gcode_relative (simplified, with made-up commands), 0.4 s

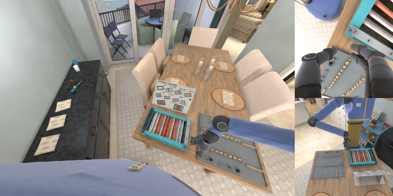R 463 -256 125, 0 -1 -100, 91 41 0, 37, tips 0 -31 177, 15 29 178, -15 29 178. Base. Camera 129 20 975, 61 23 -76, 35 -94 -1

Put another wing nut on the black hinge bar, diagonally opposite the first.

G91 G1 X-4.3 Y-78.8 Z-18.2 A0.1 B0.1 C-9.6 S38.3
M100 (base) 0.1 0.1 0.1
